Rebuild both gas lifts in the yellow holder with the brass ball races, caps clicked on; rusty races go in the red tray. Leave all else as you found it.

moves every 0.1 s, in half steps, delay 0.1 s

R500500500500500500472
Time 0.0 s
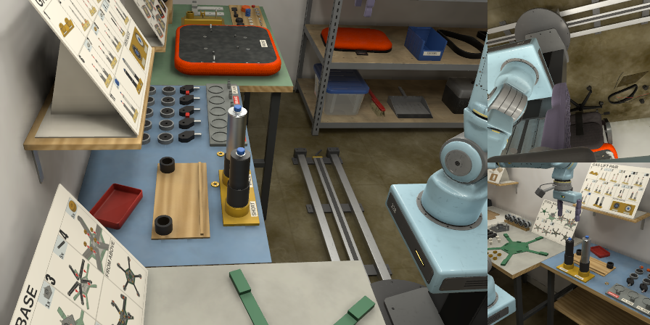C536 R585597544500600500491500600072e643556487

R491508489
R473520473500498500500
R457532455500496500500
R445540442500496500500
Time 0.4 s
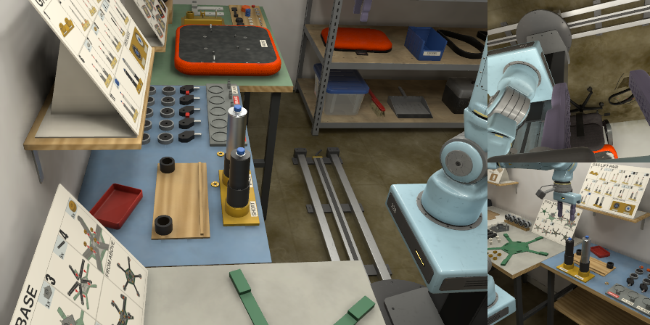C536 R581600540500600500490500600044e643556486

R438544435500496500500
R435546432500494500500
R436546434500494500500
R436546434500494500500
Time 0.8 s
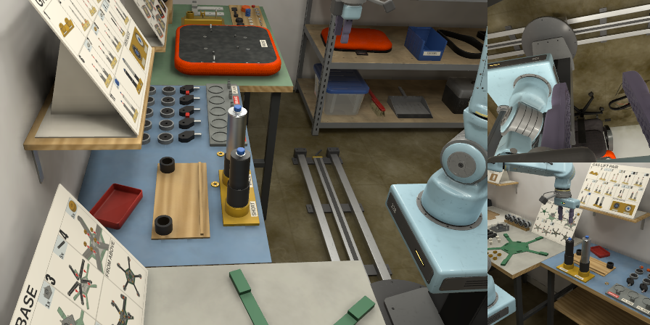C536 R568610526500600501486500599044e640556486

R435548432500492500500
R435546432499492501500
R436546434499492501500
R435546435500492500500
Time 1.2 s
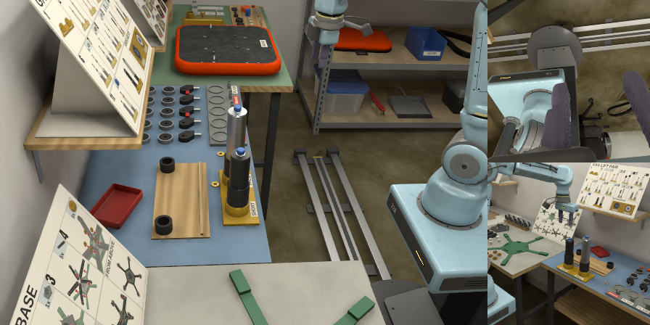C536 R553620511500600500481500598044e633557489

R433548437500492500500
R433548437499494501500
R433548437499494501500
R433548437500494500500
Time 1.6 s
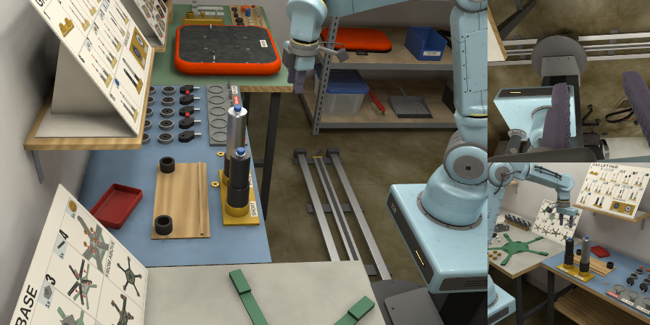C536 R539631497500600500475500597044e620561492

R433550437501494501500
R435552441
R438554443500498500500e428538502
R442556447
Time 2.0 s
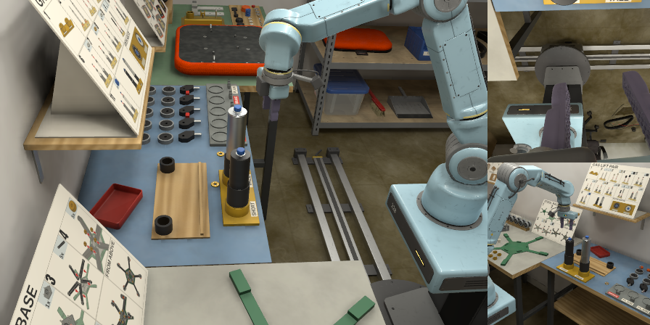C536 R524642483500600500472500596044e604567493

R457554461
R478546480
R493530493
R499512499499500501500
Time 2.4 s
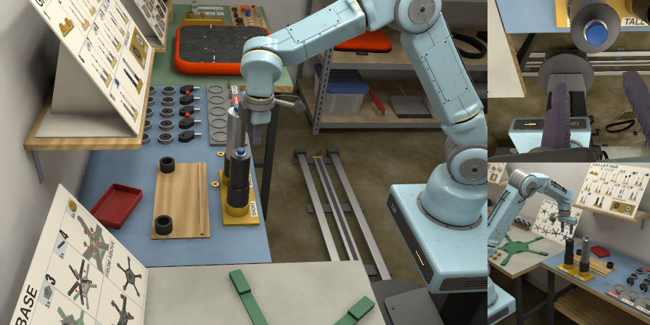C536 R517653476501600500471500596044e592574492

hold
hold
hold
R489512506500500500486
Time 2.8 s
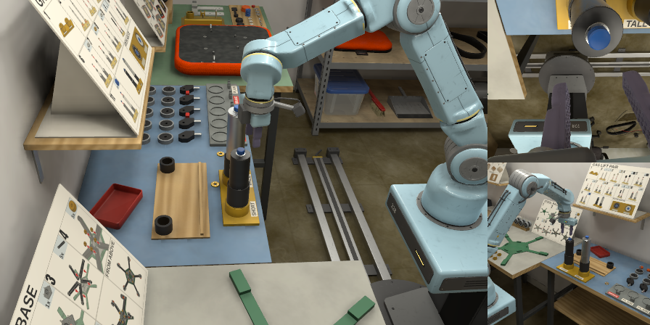C536 R516654476500600500471500596044e591575492

R475522512
R467532516
R470534516
R481532512
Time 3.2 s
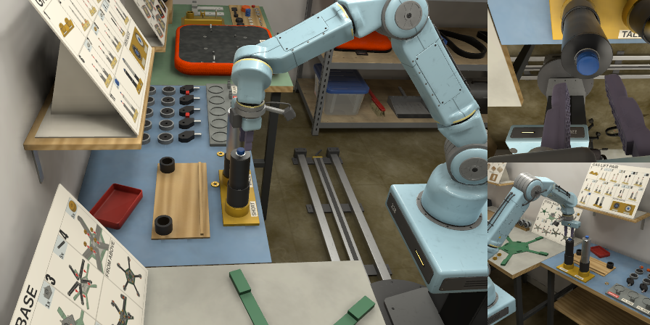C536 R511659478500600500471500596030e587578493

R490526508
R497514503501500501500
R500506500
hold
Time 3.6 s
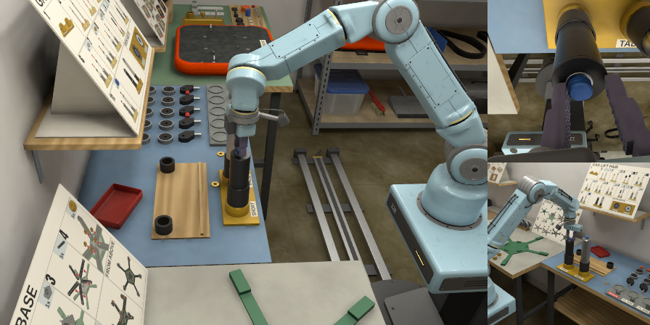C536 R509664480500600500471500596030e583581494

hold
R500500500500500500470
hold
hold
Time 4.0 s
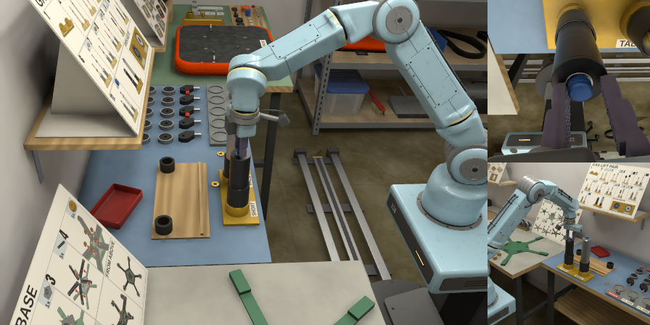C536 R509664480500600500471500596022e583581494

hold
hold
hold
R499500501
